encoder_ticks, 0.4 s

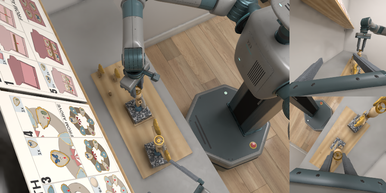R joints 106 26 -93 98 -75 92 -53, 595 -86 260, 0 0 -100, 82 57 0, 37. L joints 25 62 -16 109 -52 39 -42, 632 285 288, 53 -85 -7, -82 -53 23, 128. Torso joints 697. Base. Camera 728 412 1404, -12 -37 -92, -94 35 -1
3253,2344,990,3160,1190,3092,1446,37,2334,2754,1861,3284,1457,2492,1573,128,697,0,0,2048

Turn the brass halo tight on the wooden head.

3295,2341,926,3163,1221,3044,2146,31,2333,2754,1861,3284,1456,2492,1572,128,698,0,0,2048
